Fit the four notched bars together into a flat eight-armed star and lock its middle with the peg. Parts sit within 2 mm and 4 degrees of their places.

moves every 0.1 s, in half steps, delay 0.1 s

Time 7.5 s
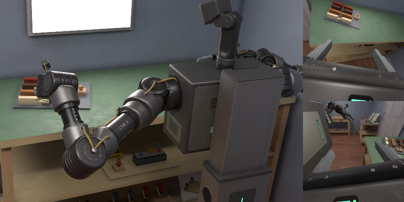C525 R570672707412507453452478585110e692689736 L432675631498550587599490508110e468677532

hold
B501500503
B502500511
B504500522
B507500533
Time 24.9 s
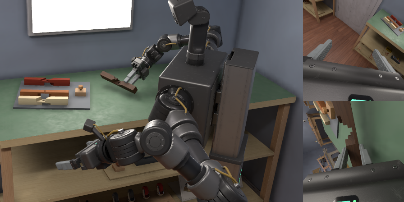C525 R487731783438554443533584544031e588667799 L461675531432550554557490581110e560677494

R500514500489512503500
R498514500493508502500
R500510500
R500504500
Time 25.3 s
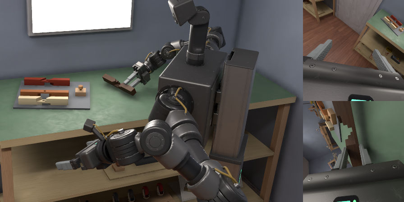C525 R487734783433549444535587534031e589668799 L461675531432550554557490581110e560677494

hold
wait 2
R500502500
R500504500
R500508500
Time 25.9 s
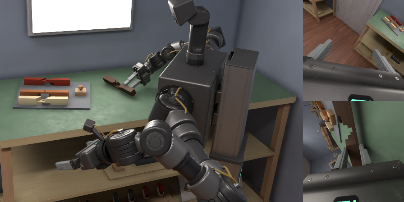C525 R487734784433549445535587534031e588668799 L461675531432550554557490581110e560677494

R500510500
R500510500
R500510500
hold
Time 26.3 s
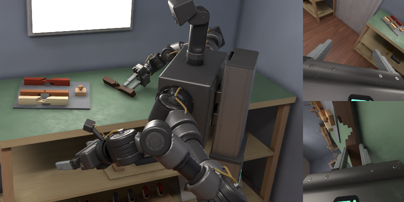C525 R487736784433549444535587534031e587668799 L461675531432550554557490581110e560677494

R500500500
hold
hold
hold
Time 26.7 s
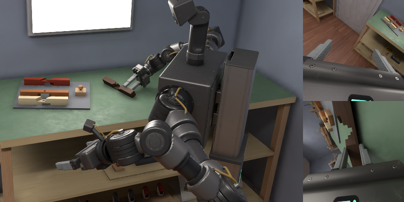C525 R487736784433549445535587534031e587668799 L461675531432550554557490581110e560677494

hold
hold
R500500500500500500510
R500500500500500500504
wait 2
R501504502
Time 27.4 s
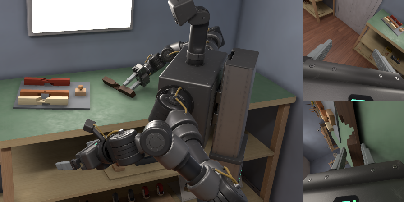C525 R487736783433549445535587534035e587668799 L461675530432550554557490581110e560677494

hold
R503500503
R505500505
R506500508
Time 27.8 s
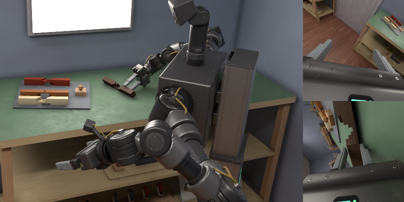C525 R487736784433549444535587534035e588668799 L461675531432550554557490581110e560677494

R508498508
R510496509
R514494512
R515494514
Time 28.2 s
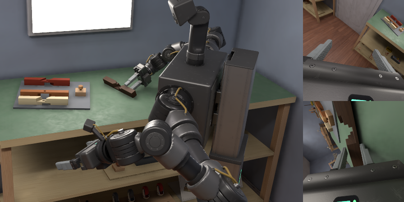C525 R489735785432549445535587534035e590668798 L461675531432550554557490581110e560677495

R518488517
R520480519
R515468514
R508460508
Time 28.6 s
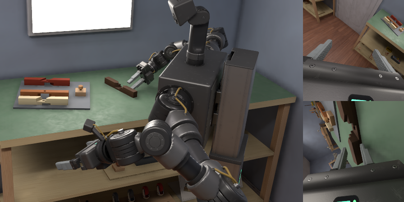C525 R492732789432549445535587534035e593668797 L461675531432550554557490581110e560677495

R502460500
R500470500
R498484500
hold
